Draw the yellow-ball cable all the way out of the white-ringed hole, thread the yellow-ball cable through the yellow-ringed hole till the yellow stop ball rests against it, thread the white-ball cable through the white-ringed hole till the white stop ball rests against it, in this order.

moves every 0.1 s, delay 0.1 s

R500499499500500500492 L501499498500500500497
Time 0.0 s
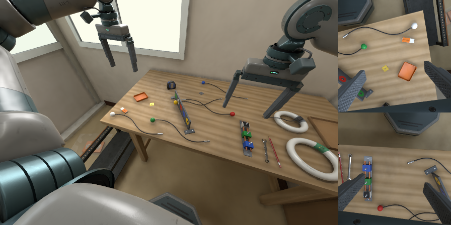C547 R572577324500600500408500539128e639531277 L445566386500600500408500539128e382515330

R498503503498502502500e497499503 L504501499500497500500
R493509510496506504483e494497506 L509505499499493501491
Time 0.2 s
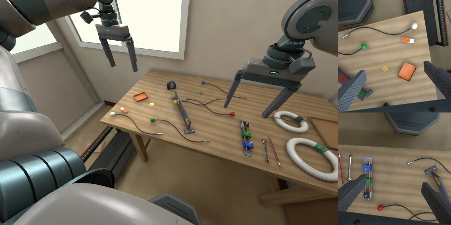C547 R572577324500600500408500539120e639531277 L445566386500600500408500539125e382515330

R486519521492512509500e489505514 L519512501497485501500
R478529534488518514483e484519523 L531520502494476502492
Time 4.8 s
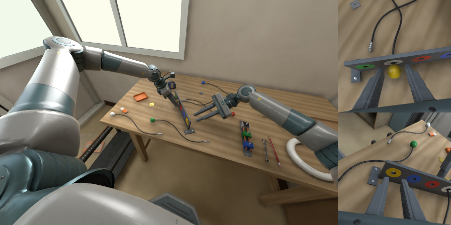C547 R539624355422562498477474594026e633583282 L513631395549586512524500403047e409539354

L500499499500500500471
hold
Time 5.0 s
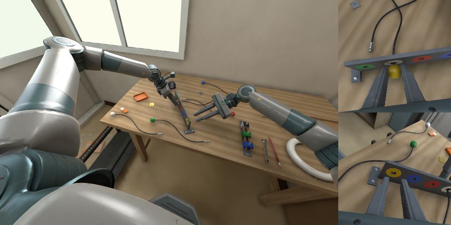C547 R539624355422562498477474594026e633583282 L513631395549586512524499403028e409539354

L499499498
L494499497500501501500
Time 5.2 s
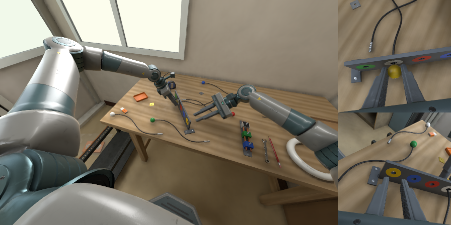C547 R539624355422562498477474594026e633583282 L513631395549586512524499403028e409539354

L487499496500503502500
L472498495500506504500
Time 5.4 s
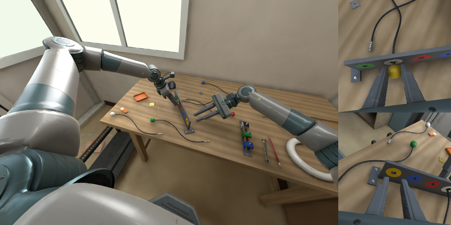C547 R539624355422562498477474594026e633583282 L512631395549587512524500403028e408539353

L458498495499508506500
L444499498499509507500e470503486
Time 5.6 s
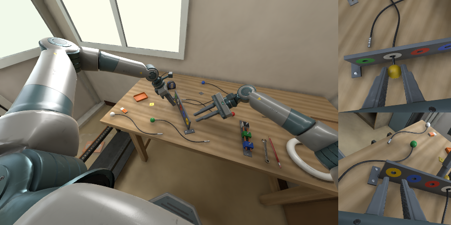C547 R539624355422562498477474594026e633583282 L507631394547588510520500402028e406539352

L436499502499510507500e468504484
L432500506499511507500e470504484
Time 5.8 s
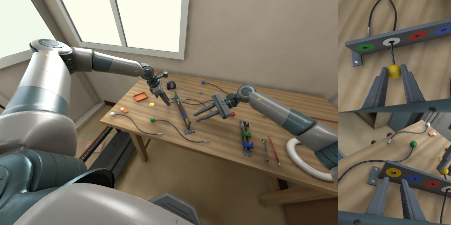C547 R539624355422562498477474594026e633583282 L498631394544589507515500401028e401540350

L431499509499511508500
L431499510499511508500
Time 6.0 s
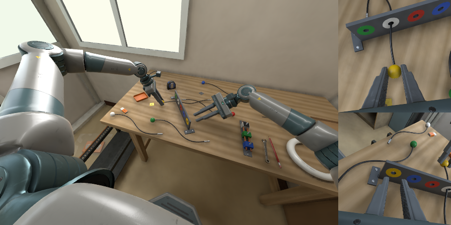C547 R539624355422562498477474594026e633583282 L486631395541591504509500400028e395540347

L431499510500511508500
L431499509500511508500
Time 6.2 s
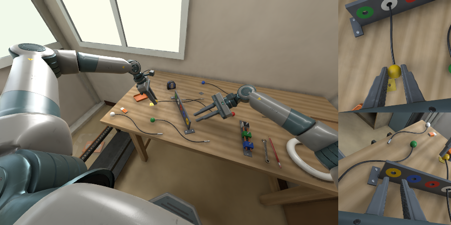C547 R539624355422562498477474594026e633583282 L475631397537593501503500400028e390541344

L430499510500511508500
L430499510500511509500e485500488
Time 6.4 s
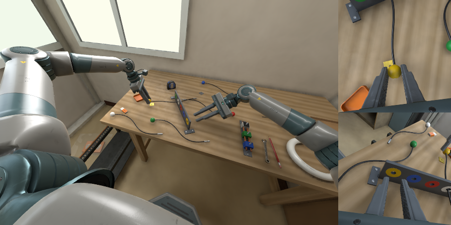C547 R539624355422562498477474594026e633583282 L463631399534594499496500400028e385543341

L431499510501511509500
L431498510501511509500
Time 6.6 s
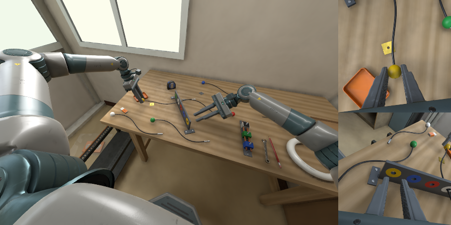C547 R539624355422562498477474594026e633583282 L452631400529596497490500401028e382543338

L432499510502511508500
L435501509501510507500
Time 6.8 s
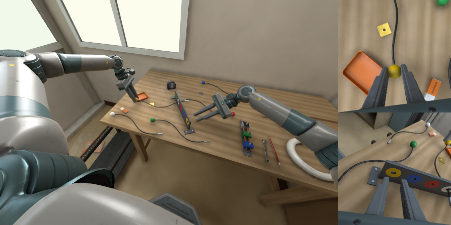C547 R539624355422562498477474594026e633583282 L440631402524597496484500401028e379543336

L441505508502509507500
L453511506501506505500
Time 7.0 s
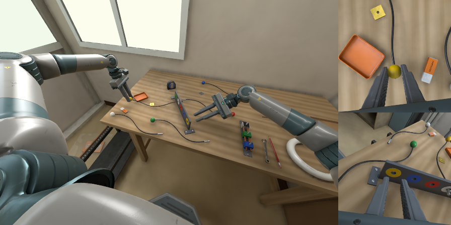C547 R539624355422562498477474594026e633583282 L429631404521598495478500403028e377544334

L467515504501504504500
L480516501
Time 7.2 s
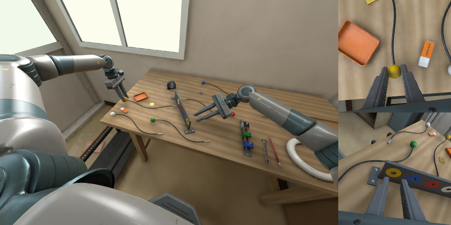C547 R539624355422562498477474594026e633583282 L422633405518598495474500403028e376546333

L489513500
L495507499
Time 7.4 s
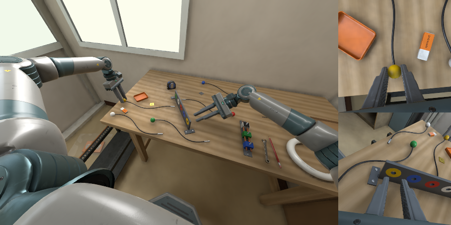C547 R539624355422562498477474594026e633583282 L418636405517598495473499404028e375547332

hold
hold
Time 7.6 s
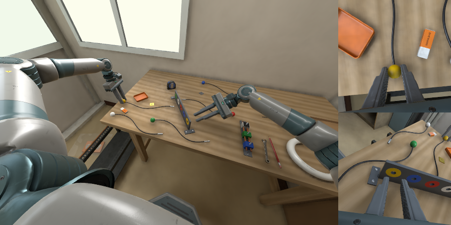C547 R539624355422562498477474594026e633583282 L417638405517598495473500404028e375548332

L500499499
hold
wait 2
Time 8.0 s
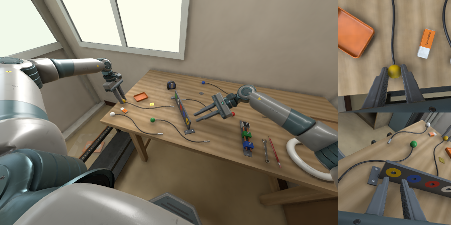C547 R539624355422562498477474594026e633583282 L417638405517598495473500404028e375548332

hold
hold
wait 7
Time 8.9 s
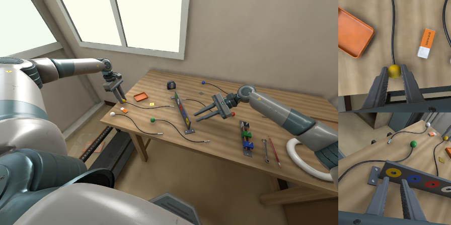C547 R539624355422562498477474594026e633583282 L417638405517598495473500404028e375548332

hold
hold
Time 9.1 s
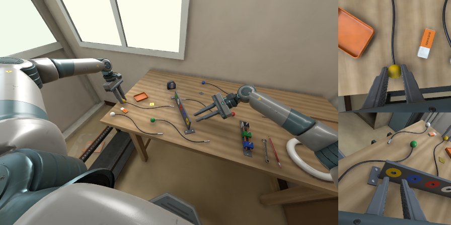C547 R539624355422562498477474594026e633583282 L417638405517598495473500404028e375548332

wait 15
L500499499500500500512
hold
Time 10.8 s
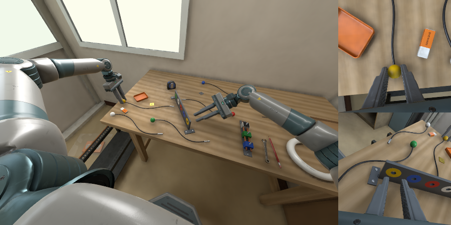C547 R539624355422562498477474594026e633583282 L417638405517598495473500404028e375548332

hold
hold
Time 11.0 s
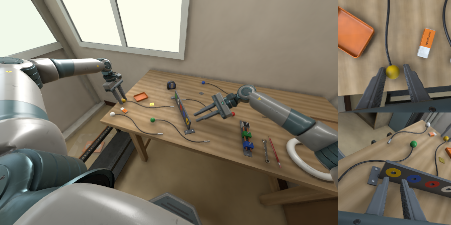C547 R539624355422562498477474594026e633583282 L417638405517598495473499404040e375548332

L502494498
L502487498501499501500
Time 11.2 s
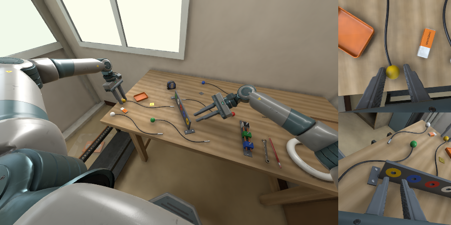C547 R539624355422562498477474594026e633583282 L417638405517598495473499404040e375548332

L510480498501498501500
L522475496501497502500
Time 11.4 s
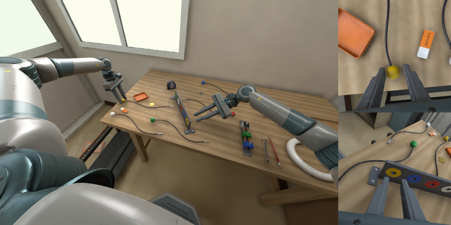C547 R539624355422562498477474594026e633583282 L418636405516599495474500404040e375547332

L540476494501497503497
L555482492501496504500e521486517
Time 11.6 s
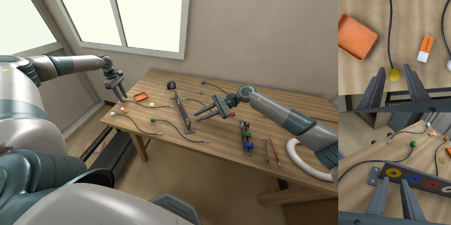C547 R539624355422562498477474594026e633583282 L421632405515599496476500403040e375546332

L567489490501496504500e529485523
L571494489501496504500e536484527
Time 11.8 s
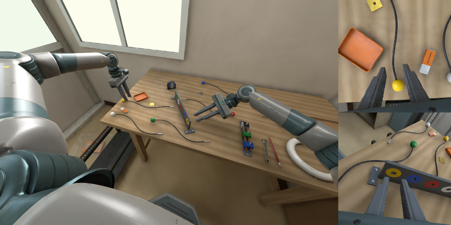C547 R539624355422562498477474594026e633583282 L431629404513599497478500403037e377544334

L573495489501496504500
L573496489501496504500
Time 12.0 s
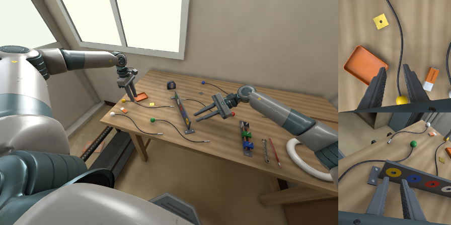C547 R539624355422562498477474594026e633583282 L443629402510599498480500402037e382541338

L573498489501496503496
L573502489500496503500
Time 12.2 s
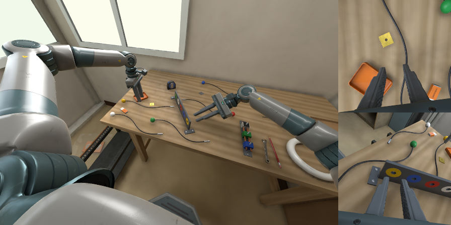C547 R539624355422562498477474594026e633583282 L455628401508600499482500402036e389539343

L573505488500496503500e559492529
L573506489501495503500
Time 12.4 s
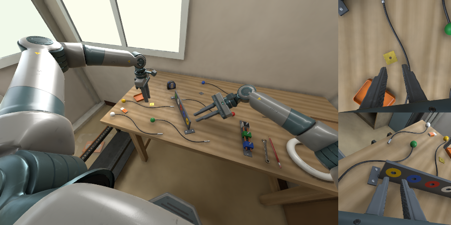C547 R539624355422562498477474594026e633583282 L467629400506600499485500401033e397537347

L573506489501495503500
L571506489501496503497
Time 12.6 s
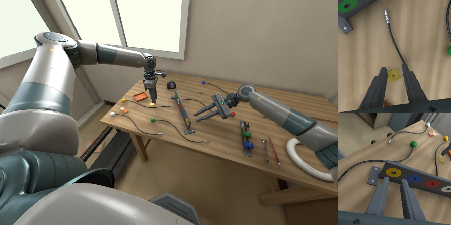C547 R539624355422562498477474594026e633583282 L479630398504600499487500401033e407536352

L561506490501497503500
L547505492501498502500
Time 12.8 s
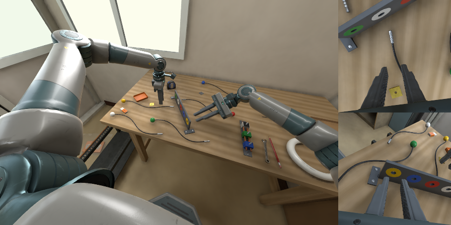C547 R539624355422562498477474594026e633583282 L490631397502600499490500401030e417535356

L530502495501498501500
L515500496
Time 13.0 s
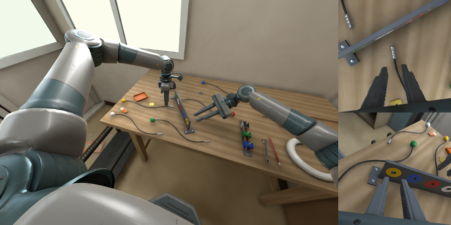C547 R539624355422562498477474594026e632583282 L498632396500600500491500400030e425535358

hold
L501499499500500500500
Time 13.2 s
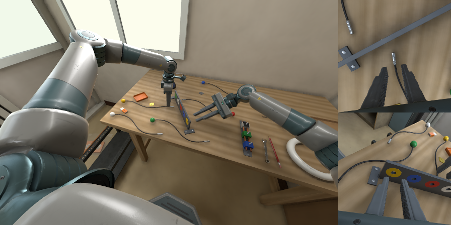C547 R539624355422562498477474594026e633583282 L500632395500600500492500400030e428535359

hold
hold
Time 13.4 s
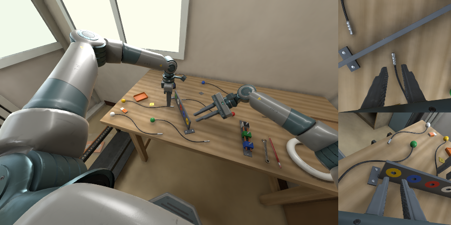C547 R539624355422562498477474594026e633583282 L500632395500600500492500400030e429535359

L500504499500500500497
L500508498500500500496
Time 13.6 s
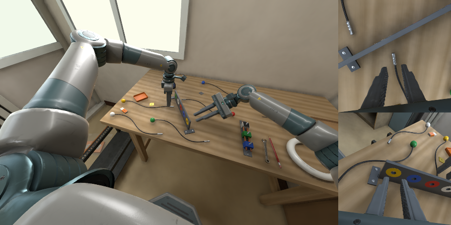C547 R539624355422562498477474594026e633583282 L500632395500600500492500400030e429535359

L500515498e506507502
L500518498
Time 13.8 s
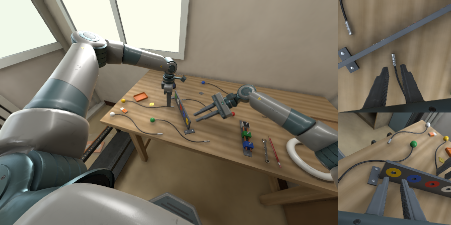C547 R539624355422562498477474594026e633583282 L500634395500600500492500400026e429536359

L500516498
L500511498
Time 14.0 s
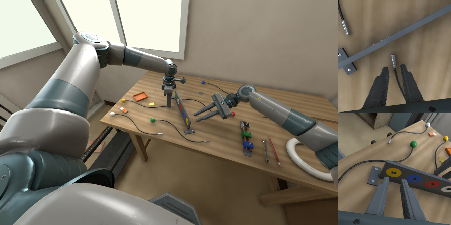C547 R539624355422562498477474594026e633583282 L501637395500600500492500400026e430537360

L500506499
hold
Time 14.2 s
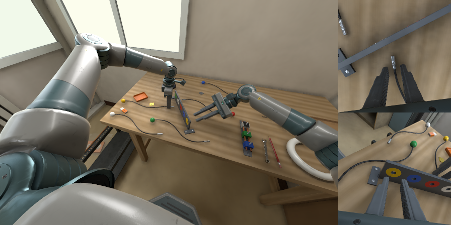C547 R539624355422562498477474594026e633583282 L500639395500600500492500400026e430538360

L500500499
hold
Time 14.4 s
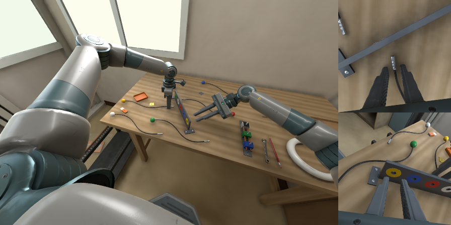C547 R539624355422562498477474594026e633583282 L500640395500600500492500400026e430539360

L500499498500500500474
hold
L500499499
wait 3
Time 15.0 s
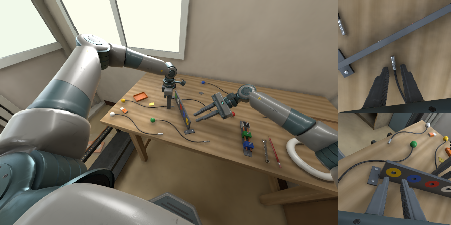C547 R539624355422562498477474594026e633583282 L500640395500600500492500400026e430539360

hold
hold
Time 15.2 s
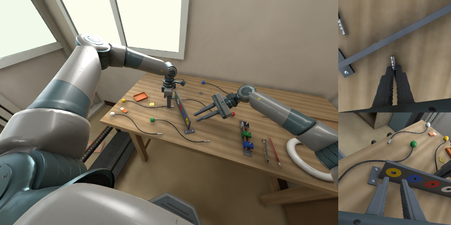C547 R539624355422562498477474594026e633583282 L500640395500600500492500400008e430539360

L500496498
L500492498
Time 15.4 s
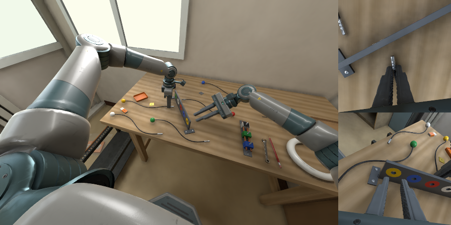C547 R539624355422562498477474594026e633583282 L500640395500600500492500400008e430539360

L502486492
L504481482
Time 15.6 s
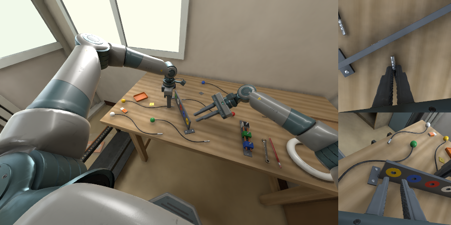C547 R539624355422562498477474594026e633583282 L500639395500600500492500400008e430538360

L507478467
L510479452
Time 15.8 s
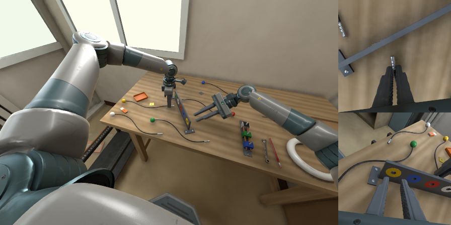C547 R539624355422562498477474594026e633583282 L501636392500600500492500400008e430537359

L513482442500498500500e502482497
L515486436499494500500e505481497
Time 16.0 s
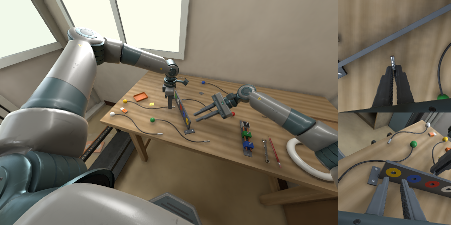C547 R539624355422562498477474594026e633583282 L503632384500600500492500400008e428534359

L516490434499489500500
L516493434499485500500
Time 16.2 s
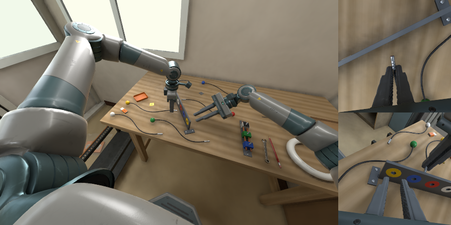C547 R539624355422562498477474594026e633583282 L506630374500600501495501400008e429530358

L518495439499483500500
R500499499 L520496448499482500500
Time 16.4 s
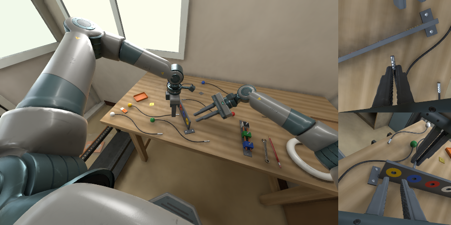C547 R539624355422562498477474594026e633583282 L509629363500600501504501400008e431527358

L519498460499484500500
L517499473499487500500
